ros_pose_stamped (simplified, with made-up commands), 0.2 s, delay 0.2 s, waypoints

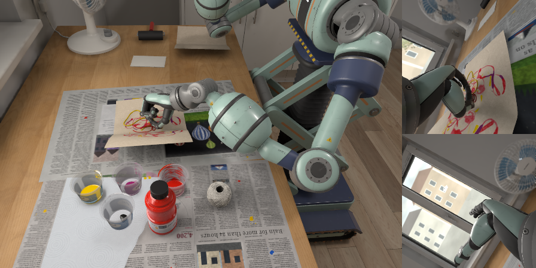R 573 21 1134, 54 82 17, 83 -55 5, 96, tips 15 -12 123, 21 106 124, 4 106 125, -13 107 122. L 583 210 763, 45 18 -88, -64 75 -18, 0, tips 19 -40 107, 21 -50 108, 6 -45 63, -10 -44 55. Camera 506 858 1358, -8 -71 -70, -100 8 3
right_pose: {position: {x: 0.5725, y: 0.0212, z: 1.1340}, orientation: {x: -0.558, y: -0.320, z: -0.683, w: 0.347}}
right_gripper: {position: 0.0960}
right_thumb: {thumb_x: 0.0149, thumb_y: -0.0120, thumb_z: 0.1231}
right_index: {index_x: 0.0211, index_y: 0.1056, index_z: 0.1242}
right_middle: {middle_x: 0.0039, middle_y: 0.1063, middle_z: 0.1253}
right_ring: {ring_x: -0.0126, ring_y: 0.1067, ring_z: 0.1216}
left_pose: {position: {x: 0.5829, y: 0.2100, z: 0.7631}, orientation: {x: -0.356, y: 0.901, z: -0.001, w: 0.248}}
left_gripper: {position: 0.0000}
left_thumb: {thumb_x: 0.0185, thumb_y: -0.0401, thumb_z: 0.1066}
left_index: {index_x: 0.0205, index_y: -0.0501, index_z: 0.1082}
left_middle: {middle_x: 0.0063, middle_y: -0.0447, middle_z: 0.0630}
left_ring: {ring_x: -0.0101, ring_y: -0.0436, ring_z: 0.0553}

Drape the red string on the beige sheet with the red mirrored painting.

right_pose: {position: {x: 0.5728, y: 0.0215, z: 1.1344}, orientation: {x: -0.557, y: -0.320, z: -0.683, w: 0.347}}
left_pose: {position: {x: 0.5824, y: 0.2100, z: 0.7609}, orientation: {x: -0.356, y: 0.901, z: 0.000, w: 0.247}}
left_gripper: {position: 0.0001}
left_thumb: {thumb_x: 0.0179, thumb_y: -0.0478, thumb_z: 0.1022}
left_index: {index_x: 0.0207, index_y: -0.0419, index_z: 0.1027}
left_middle: {middle_x: 0.0063, middle_y: -0.0447, middle_z: 0.0629}
